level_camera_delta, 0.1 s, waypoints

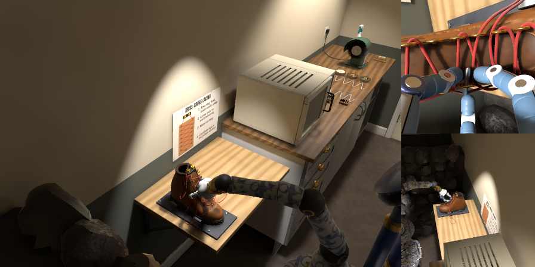R 42 1083 1190, -36 72 59, 3 64 -77, 25, tips 0 -16 147, 14 8 147, -26 15 147. Base. Camera 2038, 3 54 84, 100 -5 0

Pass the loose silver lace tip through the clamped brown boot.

R499500500500500500501t500500500i500500500m500499500 B500500500
